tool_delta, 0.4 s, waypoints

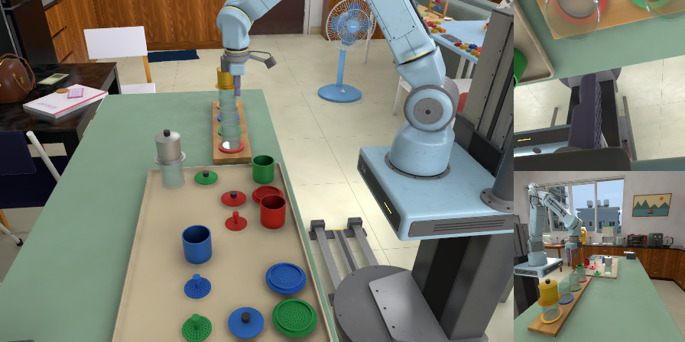R -55 422 1077, -1 100 1, -9 -1 100, 72. Base. Camera 1428, 0 54 84, 100 0 0

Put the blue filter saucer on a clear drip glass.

R485351521500500500500
